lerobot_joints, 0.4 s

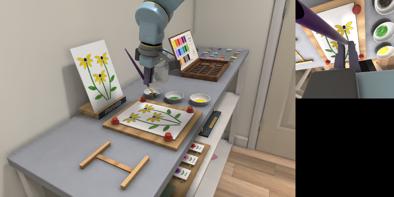R joints -21 40 -9 93 -9 43 3, 630 140 118, 18 -3 -98, -2 -100 3, 7. Torso joints 503. Camera 304 664 355, 48 -76 -44, -86 -51 -5
{"j1.pos": -20.9, "j2.pos": 40.5, "j3.pos": -8.5, "j4.pos": 92.9, "j5.pos": -9.4, "j6.pos": 43.3, "j7.pos": 3.2, "grip.pos": 10, "t1.pos": 503.3}

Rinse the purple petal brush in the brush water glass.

{"j1.pos": -16.7, "j2.pos": 33.5, "j3.pos": -13.8, "j4.pos": 103.2, "j5.pos": -7.0, "j6.pos": 20.5, "j7.pos": 8.2, "grip.pos": 0, "t1.pos": 503.3}
